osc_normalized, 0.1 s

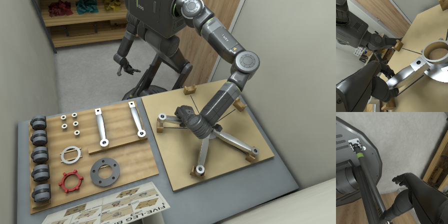R -42 -210 488, -65 53 -54, 3 -69 -72, 96, tips 15 -12 123, 21 106 124, 4 106 125, -12 107 122, -28 104 102. L 288 450 922, 7 -27 -96, 74 66 -13, 28, tips 15 -26 124, 24 -68 125, 7 -68 126, -10 -43 56, -22 -41 51. Base. Camera 774 668 1776, -47 -29 -84, -66 75 11

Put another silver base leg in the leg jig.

[0.000, 0.000, 0.000, 0.000, 0.000, 0.000, -1.00, 0.000, 0.000, 0.000, 0.000, 0.000, 0.000, 0.000, 0.000, 0.000, 0.000, 0.000, 0.000, 0.000, 0.000, 0.000, -0.002, -0.001, -0.011, 0.000, 0.000, 0.000, 0.73, 0.000, 0.000, 0.000, 0.000, 0.000, 0.000, 0.000, 0.000, 0.000, 0.000, 0.000, 0.000, 0.000, 0.000, 0.000, 0.000, 0.000, 0.000]
